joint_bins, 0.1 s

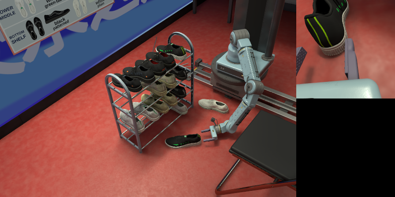R joints -48 109 -32 70 -88 61 -25, 614 67 52, 68 -71 -15, -72 -69 2, 72. Torso joints 11. Base. Camera 1738 741 1593, -51 -54 -67, -66 75 -10

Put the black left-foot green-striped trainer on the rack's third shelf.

133 130 126 123 127 126 126 255 128 128 128 128
